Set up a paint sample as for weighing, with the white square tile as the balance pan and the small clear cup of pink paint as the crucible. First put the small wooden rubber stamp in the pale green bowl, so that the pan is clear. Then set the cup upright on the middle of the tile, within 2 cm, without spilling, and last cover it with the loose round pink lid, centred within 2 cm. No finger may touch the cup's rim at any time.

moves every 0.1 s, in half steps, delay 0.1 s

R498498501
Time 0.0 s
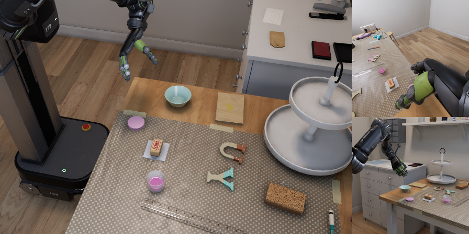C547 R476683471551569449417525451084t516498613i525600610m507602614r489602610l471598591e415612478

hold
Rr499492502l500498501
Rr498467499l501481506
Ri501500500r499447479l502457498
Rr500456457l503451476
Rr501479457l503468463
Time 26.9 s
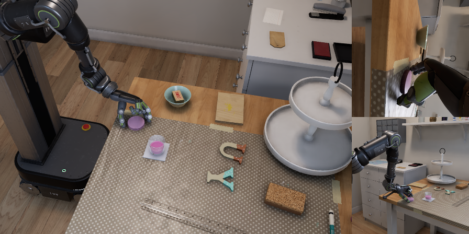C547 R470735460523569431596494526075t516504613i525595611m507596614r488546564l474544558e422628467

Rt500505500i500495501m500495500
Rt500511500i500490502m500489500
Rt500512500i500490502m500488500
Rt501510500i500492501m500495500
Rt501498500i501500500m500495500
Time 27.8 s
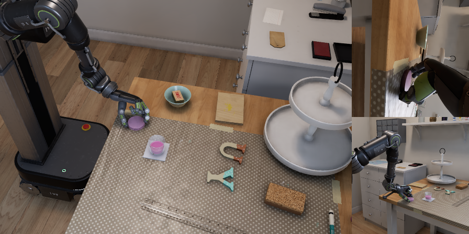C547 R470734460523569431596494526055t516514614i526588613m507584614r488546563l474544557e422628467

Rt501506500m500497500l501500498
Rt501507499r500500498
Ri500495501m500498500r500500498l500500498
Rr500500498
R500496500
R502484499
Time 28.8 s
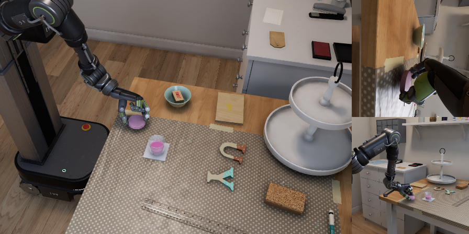C547 R471729459523569432596494526053t516514613i526586613m507580614r488546558l475544553e419624465

R551448423508512502500
R559460412511514503500
R559468412513514502500
R552482421515510503500
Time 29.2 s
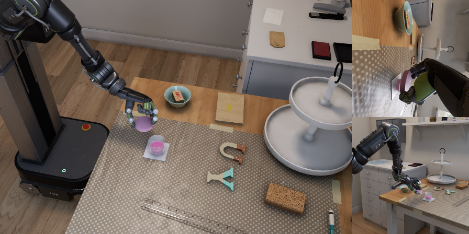C547 R480719445517573434598494519053t516514613i526586613m507580614r488547558l475545553e412617463

R544496435515506503500
R532506450513502502500
R522508465510500501500
R511506483506500499500
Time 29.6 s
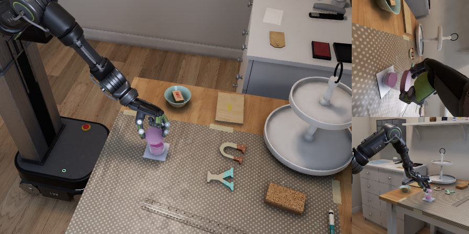C547 R488718431512580441599495513053t516514613i526586613m507580614r488547558l475545553e411620459

hold
R499498503
hold
hold
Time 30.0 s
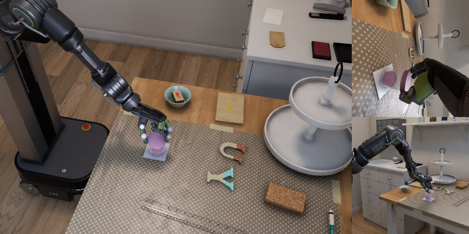C547 R490719429512581443599494513053t516514613i526586613m507580614r488547558l475545553e411622457

R499500503
R499504503501500497500
R499508503502502495500
R499510503502502495500
R498510505500502496500e495514482
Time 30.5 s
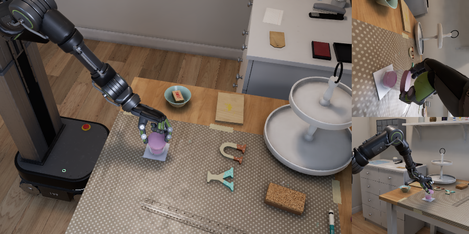C547 R490720429513582444599492513053t516514613i526586613m507580614r488547558l475545553e411623456

R498506508498500497500e497510486
R497504511t502508500
R495502512496500497500
R497502511490500499500
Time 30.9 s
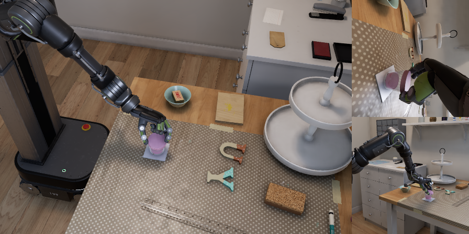C547 R490722430515581443599490512053t516514613i526586613m507580614r488547558l475545553e411624454

R499504510483500498500
R499506507480500497500
R499508507480498497500
R498508505483498498500
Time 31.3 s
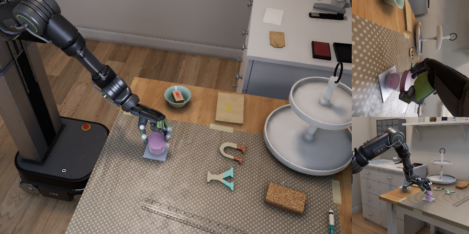C547 R490723431516575436599490513053t516514614i526586613m507580614r488547558l475545553e413625456

R497508504487500498500
R497506504492500498500
R499502503
hold
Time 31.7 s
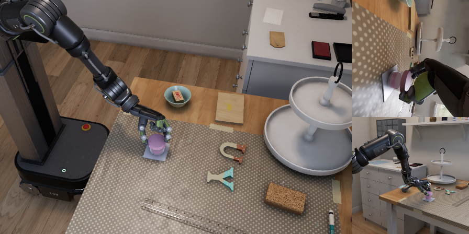C547 R490724432517569430598490514053t516514614i526586613m507580614r488547558l475545553e416627458

hold
Rt501506500i500497501
Rt500502500i500499500
Rt500499500i500501500m500501500
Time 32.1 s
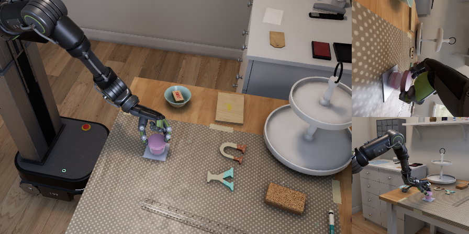C547 R490724432518569430598490514053t516514614i526586613m507580614r488547558l475545553e417627458

Rt500498500i500501500m500502500
Rt501498500i500501500m500503500
Rt501497500i500502500m500503500
Rt500494500i500505499m500507500r500500501l500500501
Rt500492500i500507498m500513500r500499503l500499503
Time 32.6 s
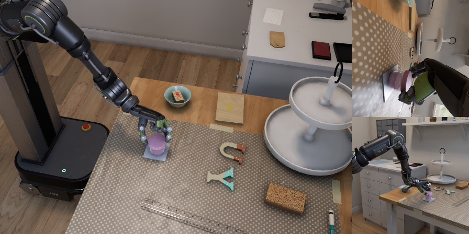C547 R490725432518569430598490514059t516511614i526588613m507583614r488547558l475545553e417627458

Rt500494500m500511500r500499504l500499503
Rr500500504l500499503
R499496503t500498500i500504499m500503500l500500503
R499482507t500493500i500509498m500507500r500500502
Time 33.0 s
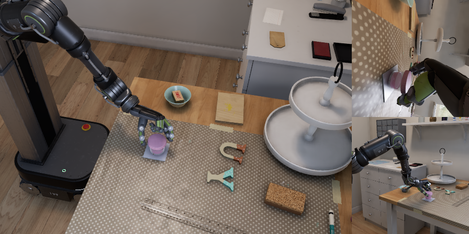C547 R490725432518569430598490514073t516505614i526592612m507595615r488546562l475544556e417627458

R497466515
R493448533
R491438553
R490432572
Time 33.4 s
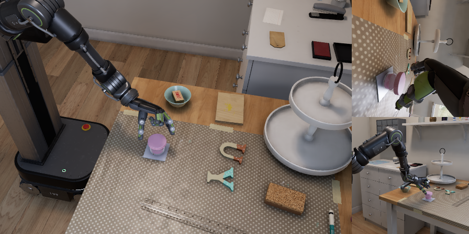C547 R489718435518569430598489514084t516498614i526600610m507602615r488546563l474544558e415623460

R488434578e478446547
R489450566e480460538
R493466545e485474527
R497484523
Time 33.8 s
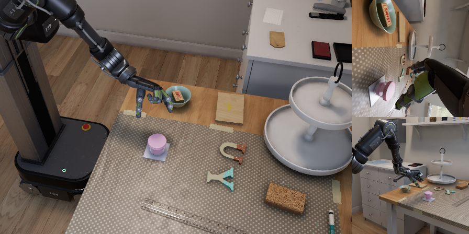C547 R487707448518569430598489514084t516498614i526600609m507602615r488546563l474544558e411613468

R499492510
hold
hold
hold
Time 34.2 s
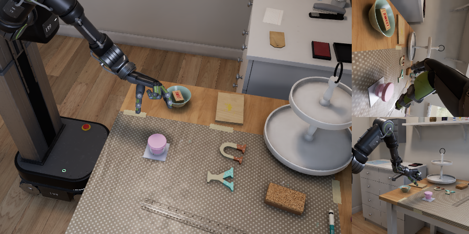C547 R487706450518569430598490514084t516498614i526600609m507602615r488546563l474544558e410611470

hold
hold
hold
hold
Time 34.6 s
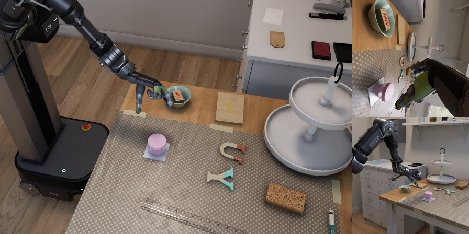C547 R487706450518569430598490514084t516498614i526600609m507602615r488546563l474544558e410611470

hold
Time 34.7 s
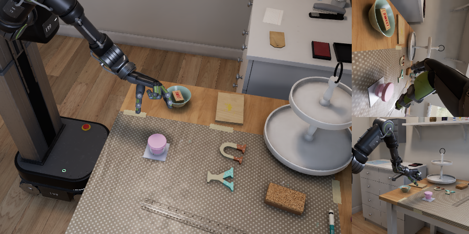C547 R487706450518569430598490514084t516498614i526600609m507602615r488546563l474544558e410611470

hold
hold
hold
hold
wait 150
done
